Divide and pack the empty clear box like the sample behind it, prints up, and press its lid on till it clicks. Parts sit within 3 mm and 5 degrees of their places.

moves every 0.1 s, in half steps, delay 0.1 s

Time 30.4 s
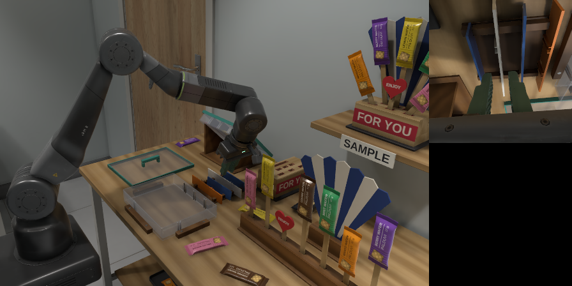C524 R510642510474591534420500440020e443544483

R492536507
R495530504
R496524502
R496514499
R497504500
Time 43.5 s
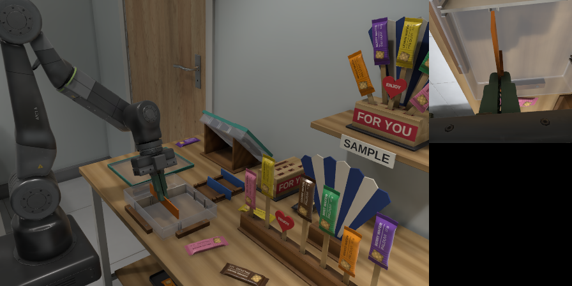C524 R467642470524592469580500560002e390524470

R502508497
R501512498
R500520500498500499500
R499528502495500496500
R499532502495500496500
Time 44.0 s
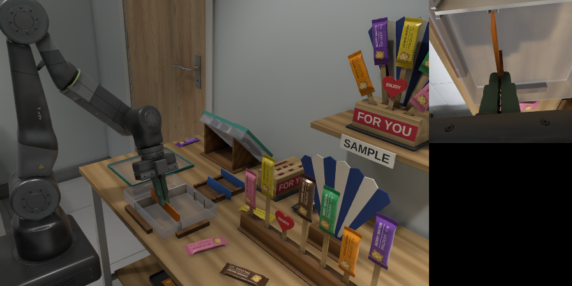C524 R468645469524592468580500560002e394524471

R499530502497500498514
R497518500
hold
hold
R500500500
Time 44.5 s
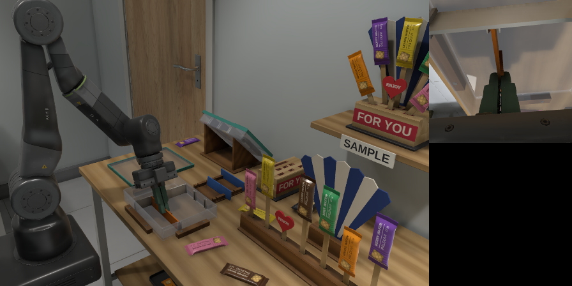C524 R467651469525590466580500560003e400525475

hold
hold
hold
hold
R500476500
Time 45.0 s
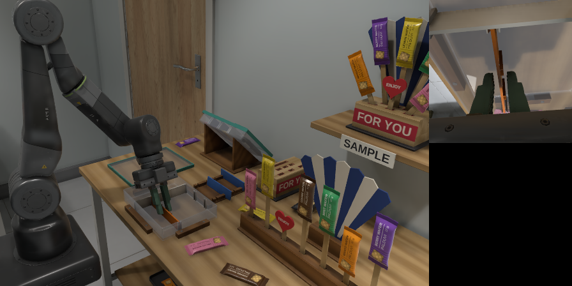C524 R467651469525591466580500560016e400525475

R505456506500500500504
R527454531
R555466557
R577480577500498500500
R586490586
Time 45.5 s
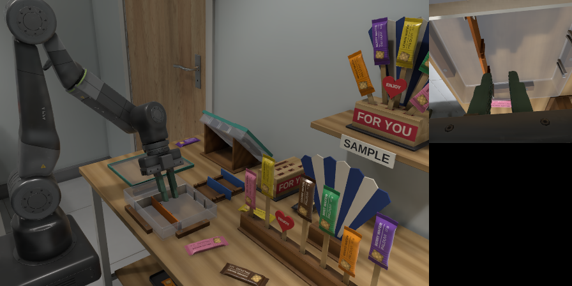C524 R473643476525591466580500560020e398525475

R586496588
R584496587
R576496578500498500500
R565496567
R546496548
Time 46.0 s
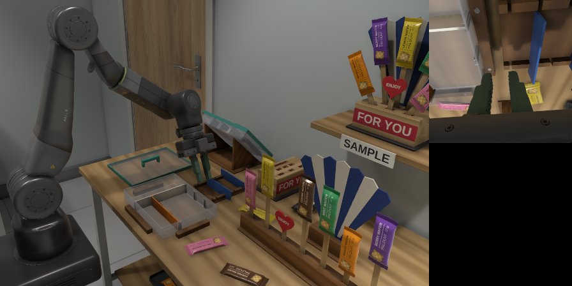C524 R496641498525591466580500561020e415531489

R531496532
R513496515
hold
hold
hold
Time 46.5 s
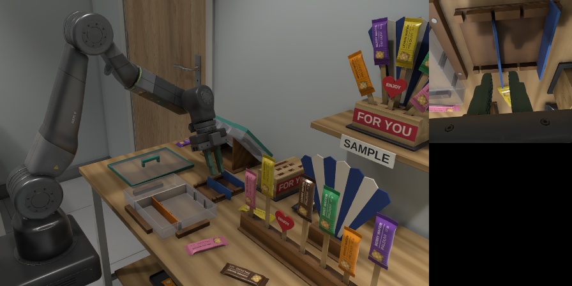C524 R504640506526591466579500561020e421534494

R502514491
R503530487501498498500
R503538487
R502534491
R502530494
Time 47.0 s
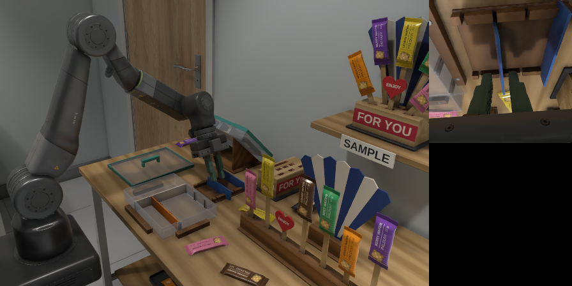C524 R504646504526591467579500562020e423536494

R501524496
R500514497
hold
hold
R497498500500500500480
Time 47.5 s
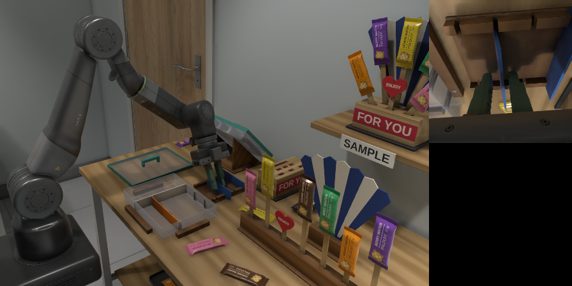C524 R505651503526591467579499562020e426537496

hold
hold
hold
hold
hold
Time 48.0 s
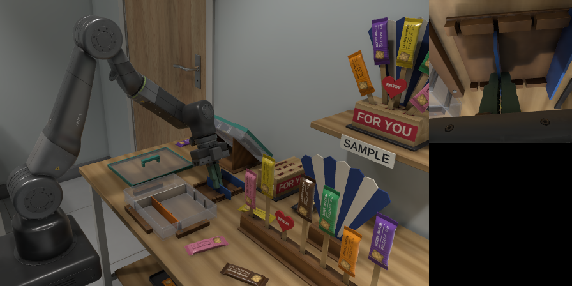C524 R505651503526591467579500562002e426537496

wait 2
R498476499
R498454499500498500500
R492434494500490503500
R483432487502476507500
R467454477506454509500
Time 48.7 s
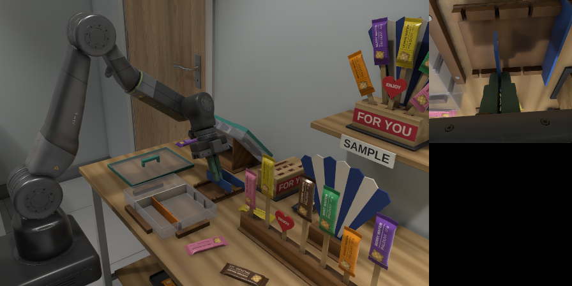C524 R504643503527591468577500564002e421534493

R453484469507434513500
R448502465506424512500
R450506464507420508500
R448506463506420502500
R447504464506420499500
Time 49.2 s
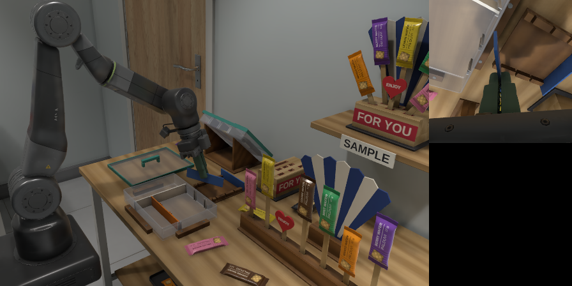C524 R493638495530595490528501596002e405527479

R450506467504422495500
R453506469502426491500
R457504470501434488500
R462502474503442487500
R472502481501456488500
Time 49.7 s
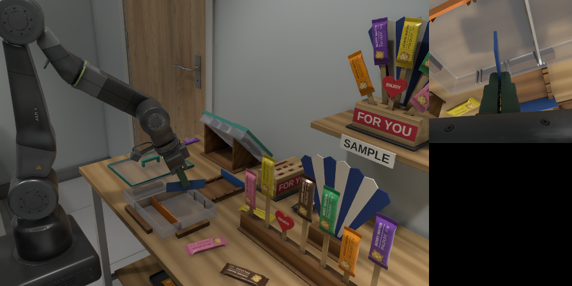C524 R480640487534593517461498592002e391524469

R481502488499470492500
R489502494500484497500
R494500498500494500500
hold
hold
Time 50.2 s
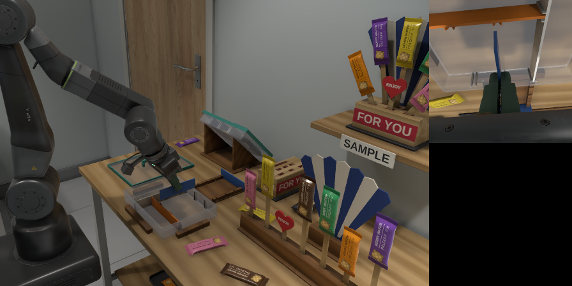C524 R475640483534590526440500580002e387523467

hold
hold
hold
R502500501
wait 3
R497504500496500505500
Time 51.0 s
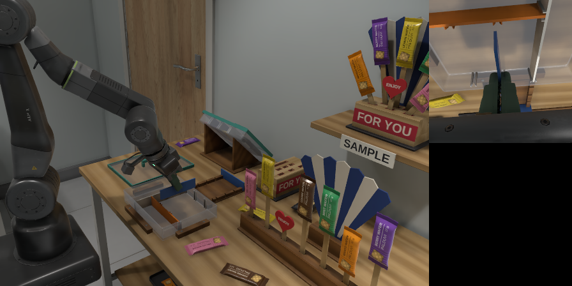C524 R476640484534591526440500580002e387523467

R494508501493500510500
R497512500494500508500
R500512500
R503510502
R504506505
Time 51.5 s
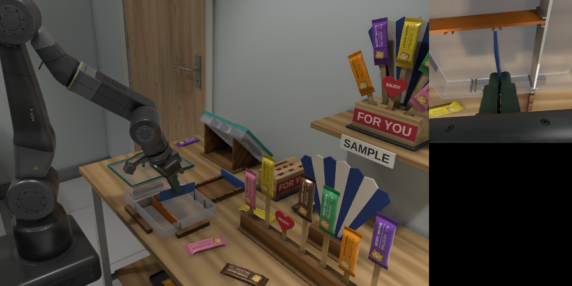C524 R475643484529593522440500580002e390524468

R502508504
R502512501
R498520499501500496500
R498528499503500492500
R498532499505500494500
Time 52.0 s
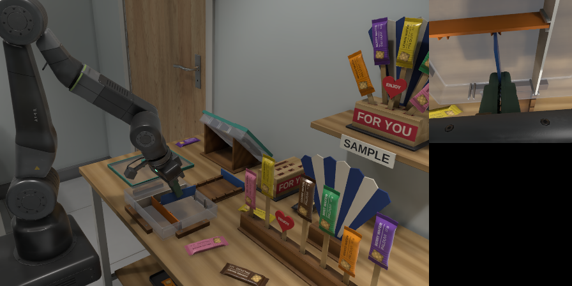C524 R476647484531592523440501580002e394524469

R498530499504500495514
R497518498502500497500
hold
hold
hold
